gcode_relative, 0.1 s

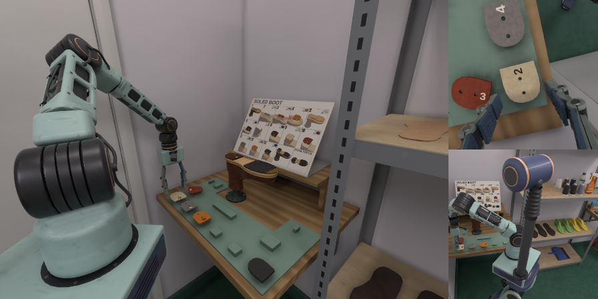R 534 38 849, 1 -1 -100, -71 71 -1, 71. Base. Camera -234 -275 1284, 94 11 -32, 10 -99 -4

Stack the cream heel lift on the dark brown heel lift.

G91 G1 X-0.7 Y-0.3 Z-4.4
